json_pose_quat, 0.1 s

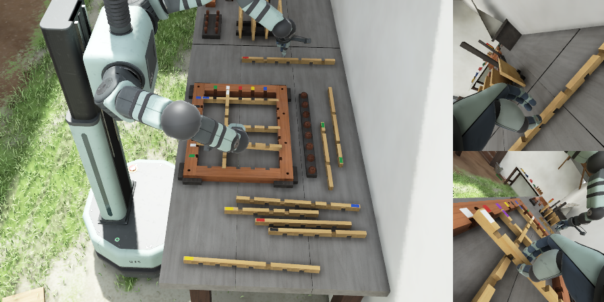R 388 -130 43, -2 18 -98, 4 98 18, 7, tips 12 29 104, 20 49 105, 5 50 105, -9 36 47. L 575 350 55, 0 2 -100, -1 -100 -2, 17, tips 12 -25 104, 20 -55 105, 6 -54 105, -8 -34 55. Base. Camera 397 -1126 1160, -2 65 -76, 100 4 1
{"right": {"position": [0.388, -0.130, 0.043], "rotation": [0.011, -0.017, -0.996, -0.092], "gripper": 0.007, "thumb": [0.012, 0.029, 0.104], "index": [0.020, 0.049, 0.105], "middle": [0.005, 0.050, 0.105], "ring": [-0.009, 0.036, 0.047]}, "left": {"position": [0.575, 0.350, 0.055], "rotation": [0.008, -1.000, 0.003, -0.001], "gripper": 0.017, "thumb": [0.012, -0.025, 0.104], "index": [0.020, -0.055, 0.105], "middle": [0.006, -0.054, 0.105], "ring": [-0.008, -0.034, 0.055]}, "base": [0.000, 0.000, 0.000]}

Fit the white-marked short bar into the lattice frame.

{"right": {"position": [0.388, -0.129, 0.039], "rotation": [-0.007, -0.015, -0.996, -0.093], "gripper": 0.000, "thumb": [0.014, 0.045, 0.098], "index": [0.018, 0.041, 0.102], "middle": [0.004, 0.043, 0.102]}, "left": {"middle": [0.006, -0.055, 0.104]}}
